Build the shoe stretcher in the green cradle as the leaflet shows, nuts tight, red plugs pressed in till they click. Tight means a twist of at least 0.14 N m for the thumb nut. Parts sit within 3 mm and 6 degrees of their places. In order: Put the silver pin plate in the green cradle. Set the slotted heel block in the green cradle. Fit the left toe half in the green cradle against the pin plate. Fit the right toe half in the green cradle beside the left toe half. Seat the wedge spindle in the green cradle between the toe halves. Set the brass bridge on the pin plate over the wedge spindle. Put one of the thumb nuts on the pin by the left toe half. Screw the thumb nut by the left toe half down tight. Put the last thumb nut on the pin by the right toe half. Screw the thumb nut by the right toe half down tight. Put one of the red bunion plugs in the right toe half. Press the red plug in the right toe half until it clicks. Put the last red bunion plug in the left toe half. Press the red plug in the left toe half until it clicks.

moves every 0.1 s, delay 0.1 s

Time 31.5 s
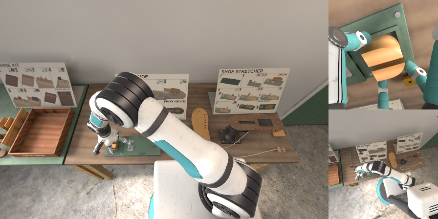C558 R427716330499600499471500596066t500458647i604466637m524533647r476533646l396466637e480570301

R502481499i506498495m501501500r499501500l494498495
R501486499t500496500m503504500r497504500
R501488499t500493500i504499496m505506500r495506500
R501491499t500492500i502499498m505507500r495507500l496499496
R501491499i502499498
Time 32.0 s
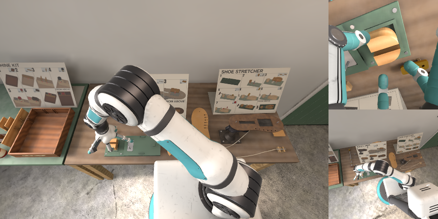C558 R427707330499600499471500596073t500455647i611464631m526536647r474536646l391465633e483565299

R500492500l497499497
R501494500l498499498
R501496499
Rl496499496
hold
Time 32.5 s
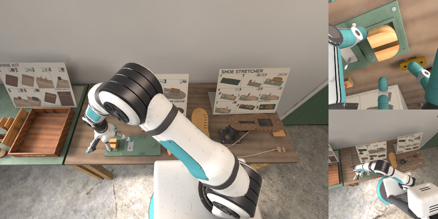C558 R427704330499600499471500596084t500450647i613463629m530541647r470540646l391464632e485563298

hold
Rl497499497 B502498500
B509490500
B519478500
B527469500
B529467500
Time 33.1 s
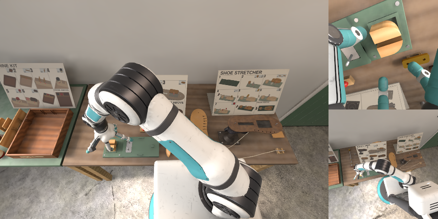C557 R428704331499600500471500596084t500450647i613463629m530541647r470541646l390465632e487562300

B524473500
B513485500
R497500497500500499500
hold
hold
